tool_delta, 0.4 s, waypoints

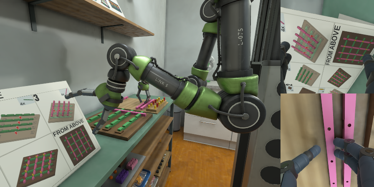R 25 298 1129, 0 100 0, 91 0 -40, 23, tips 0 -21 146, 12 19 147, -12 19 147. L -193 170 477, -81 56 17, 55 83 -12, 126, tips 0 75 145, 12 -74 147, -12 -74 147. Base. Camera 336, 0 21 98, 100 0 0

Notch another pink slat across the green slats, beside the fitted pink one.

R499492500500500500499t500500500m500500500 L500500500 B500500500
